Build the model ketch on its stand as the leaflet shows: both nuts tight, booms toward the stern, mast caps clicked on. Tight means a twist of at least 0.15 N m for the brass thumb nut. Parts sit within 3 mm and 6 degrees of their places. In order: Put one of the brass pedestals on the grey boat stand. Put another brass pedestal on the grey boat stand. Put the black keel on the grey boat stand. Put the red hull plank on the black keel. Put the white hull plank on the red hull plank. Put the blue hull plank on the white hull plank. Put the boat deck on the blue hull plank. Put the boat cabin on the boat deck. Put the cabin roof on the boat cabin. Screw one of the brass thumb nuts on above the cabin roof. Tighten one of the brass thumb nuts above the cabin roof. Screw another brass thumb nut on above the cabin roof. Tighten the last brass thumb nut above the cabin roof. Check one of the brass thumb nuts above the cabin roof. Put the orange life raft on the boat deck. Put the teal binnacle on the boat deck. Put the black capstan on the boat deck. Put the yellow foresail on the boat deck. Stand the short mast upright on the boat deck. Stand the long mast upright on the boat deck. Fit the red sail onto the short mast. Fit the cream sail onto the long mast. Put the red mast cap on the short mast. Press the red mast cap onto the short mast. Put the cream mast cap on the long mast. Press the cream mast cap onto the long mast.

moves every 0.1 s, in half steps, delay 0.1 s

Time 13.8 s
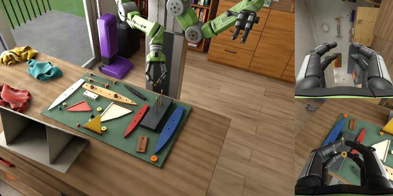C543 R514684475502571429400500497000t518491643i518507643m482513646r482487646e472643585 L589608459455508411504600508035t518526647i518475646m482475646r482525646e565652543

R527514508500496500500t500518491i500475485m500466480r500534480
R509510504t500510495i500485492m500474487r500526487
R501502504500498498500t500503499i500495498m500483493r500517493
Rt500496501i500505502m500493497r500507498
Rt500493502i500509503m500497499r500503499
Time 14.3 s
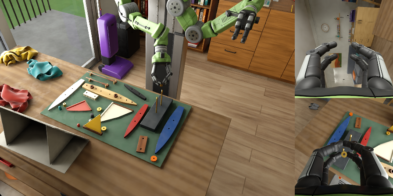C543 R518686476504571429400500494000t518492643i518505643m482513646r482487646e472644584 L589608459455508411504600508035t518526647i518475646m482475646r482525646e565652543

hold
Rt500503499i500496498m500487495r500512495
Rt500513494i500482491m500476488r500524488
Rt500521489i500471483m500466480r500534480
Rt500515492i500479487m500468481r500532481
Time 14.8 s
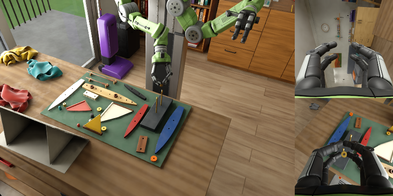C543 R518686476504571429400500494000t518493643i518503641m482513646r482488646e472644584 L589608459455508411504600508035t518526647i518475646m482475646r482525646e565652543

Rt500508496i500489494m500476488r500524488
Rt500501499i500498499m500485494r500514494
Rt500494502i500508503m500495498r500504498
Rt500493502i500509504m500497499r500503499
hold
Rt500507497i500491496m500484493r500517493
Rt500518491i500475486m500471484r500529484
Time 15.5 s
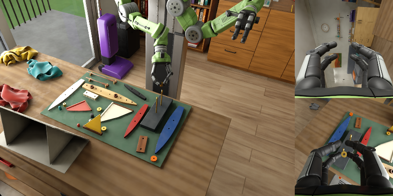C543 R518686476504571429400500494009t518486645i518512645m482514646r482487646e472644584 L589608459455508411504600508035t518526647i518475646m482475646r482525646e565652543

Rt500523488i500469480m500463477r500537477
R500500498t500516492i500478486m500465479r500534479
R503502485t500509495i500487492m500474486r500526486
R504506474500500502500t500502499i500496498m500483493r500517493
R502510475t500495501i500505502m500492497r500508497
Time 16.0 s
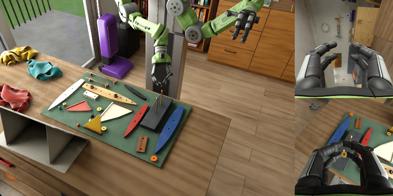C543 R518686473504571429400500494000t518493642i518504641m482513646r482488646e474644581 L589608459455508411504600508035t518526647i518475646m482475646r482525646e565652543

R502508481t500492503i500510504m500497499r500503499
R500504492
R500500500t500502499i500497499m500488495r500512495
Rt500516493i500479489m500474487r500526487
Rt500525486i500467478m500462475r500538475
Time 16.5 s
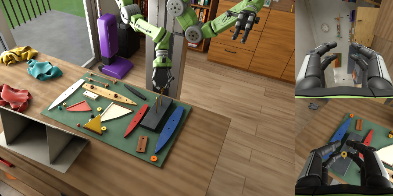C543 R519688470503571430400499494004t518489644i518509643m482513646r482487646e475644579 L589608459455508411504600508035t518526647i518475646m482475646r482525646e565652543

Rt500518490i500475484m500463477r500536477
Rt500510494i500485491m500471484r500528484
R499498502502500500500t500503498i500494497m500480491r500519491
Rt500496501i500503502m500490496r500510496
R499498502500500500500t500492503i500510505m500497499r500503499
